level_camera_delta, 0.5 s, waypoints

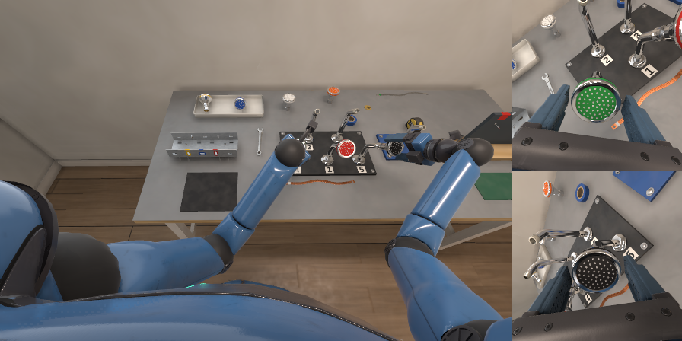R 492 597 490, -27 71 66, 63 64 -44, 76. L 145 598 488, 26 71 66, 67 35 -65, 76. Base. Camera 799, 0 84 55, 100 0 0

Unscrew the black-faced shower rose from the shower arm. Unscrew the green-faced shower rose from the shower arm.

R499502503472571566500 L501502502526571566500 B501500500
